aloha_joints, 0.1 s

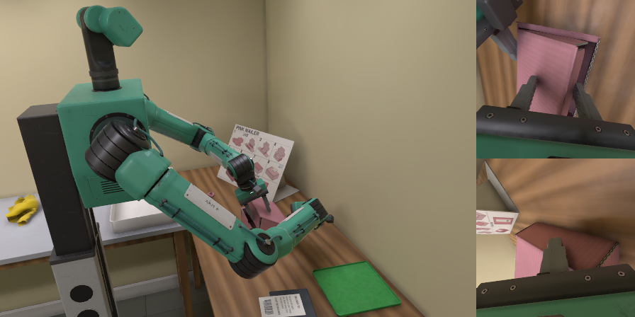R joints 44 18 -62 67 94 -57 28, 618 30 61, -6 77 -64, -13 -64 -76, 0. L joints 52 27 -82 112 37 -88 -11, 504 48 120, 32 -3 -95, -95 4 -32, 57. Torso joints 776. Base. Camera 145 -1055 807, 23 90 -37, 96 -27 -5
[0.914, 0.480, -1.437, 1.949, 0.645, -1.532, -0.199, 0.52, 0.767, 0.318, -1.082, 1.172, 1.642, -0.992, 0.495, 0.00, 0.776, 0.000, 0.000, 0.000]

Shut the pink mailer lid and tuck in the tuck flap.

[0.908, 0.479, -1.441, 1.943, 0.634, -1.524, -0.198, 0.51, 0.767, 0.318, -1.082, 1.172, 1.643, -0.994, 0.495, 0.00, 0.776, 0.000, 0.000, 0.000]
